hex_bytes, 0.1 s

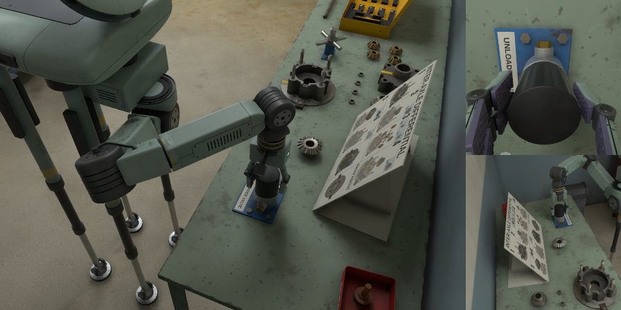R 87 787 633, 0 100 0, 92 0 -38, 69. Camera 865, 0 73 68, 100 0 0

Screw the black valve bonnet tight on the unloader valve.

80080080080080080054A
